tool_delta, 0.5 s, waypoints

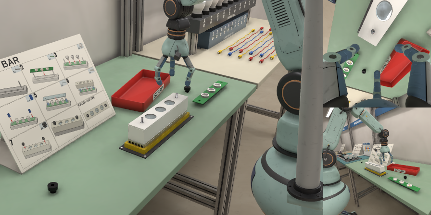R 67 518 1263, 0 100 1, -89 -1 46, 92, tips 0 -54 147, 47 27 146, -47 27 146. Base. Camera 647, 2 45 89, 100 -5 0

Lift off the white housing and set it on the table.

R637485496501501505501t500501500i500500500m500500500 B500500500
